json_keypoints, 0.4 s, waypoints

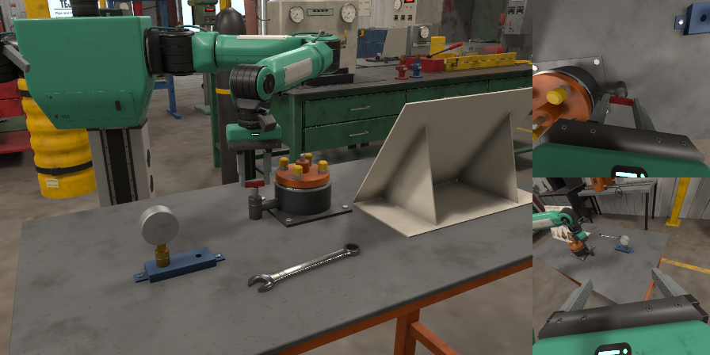R 444 -83 336, 47 71 -53, 82 -58 -4, 110. L 495 426 92, 1 -1 -100, 8 -100 1, 43. Base. Camera 1394 374 426, -94 8 -35, 9 100 -2
{"right": {"points": [387.7, -167.2, 399.5, 391.3, -45.0, 338.7, 497.3, -120.0, 333.2]}, "left": {"points": [494.3, 426.9, 212.2, 497.9, 394.4, 92.6, 492.7, 456.9, 91.9]}, "base": [0.0, 0.0, 0.000]}

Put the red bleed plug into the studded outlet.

{"right": {"points": [387.8, -166.6, 400.0, 391.3, -44.5, 339.0, 497.3, -119.5, 333.5]}, "left": {"points": [495.6, 426.8, 211.2, 477.7, 409.2, 91.2, 514.1, 443.6, 91.2]}}
